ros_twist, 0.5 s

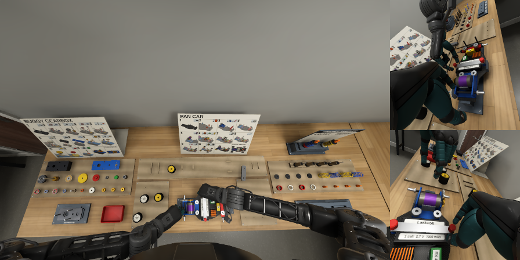R 160 -51 64, -14 7 -99, 39 92 1, 14, tips 15 26 124, 15 67 126, 7 43 70, -10 40 63. L 80 93 111, 0 0 -100, -58 82 0, 37, tips 15 -11 124, 15 -83 125, 6 -44 74, -10 -40 66. Base. Head 0 69. Camera 216 0 886, 36 0 -93, 0 -100 0

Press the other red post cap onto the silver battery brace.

right_twist: {linear: {x: 0.000, y: 0.002, z: 0.026}, angular: {x: 0.00, y: 0.00, z: 0.00}}
right_gripper: {position: 0.013}
right_thumb: {thumb_x: 0.000, thumb_y: 0.003, thumb_z: 0.000}
right_index: {index_x: 0.001, index_y: -0.002, index_z: 0.000}
right_middle: {middle_x: 0.000, middle_y: 0.000, middle_z: 0.004}
right_ring: {ring_x: 0.000, ring_y: 0.000, ring_z: 0.003}
left_twist: {linear: {x: 0.000, y: 0.000, z: 0.000}, angular: {x: 0.00, y: 0.00, z: 0.00}}
left_gripper: {position: 0.037}
left_thumb: {thumb_x: 0.000, thumb_y: 0.000, thumb_z: 0.000}
left_index: {index_x: 0.000, index_y: 0.000, index_z: 0.000}
left_middle: {middle_x: 0.000, middle_y: 0.000, middle_z: 0.000}
left_ring: {ring_x: 0.000, ring_y: 0.000, ring_z: 0.000}
cmd_vel: {linear: {x: 0.000, y: 0.000}, angular: {z: 0.000}}
head: {pan: 0.00, tilt: 0.00}
